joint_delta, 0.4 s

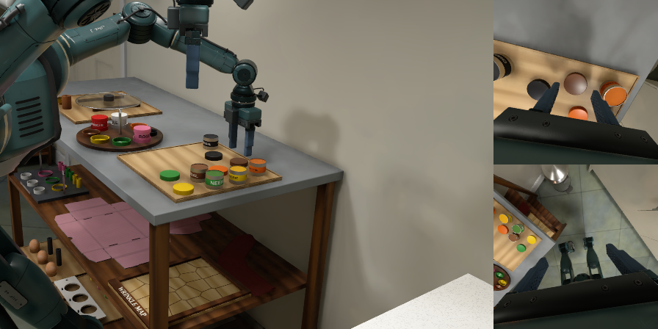R joints 135 19 -103 84 -48 98 -117, 413 -55 1168, 0 0 -100, 0 -100 0, 110. L joints -66 136 39 68 120 -67 41, 547 406 878, 0 1 -100, 52 -85 -1, 61. Torso joints 339. Base. Camera 416 -1039 1368, 10 93 -35, 99 -8 6

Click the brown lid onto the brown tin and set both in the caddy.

L495542408491580572469500 B500500500
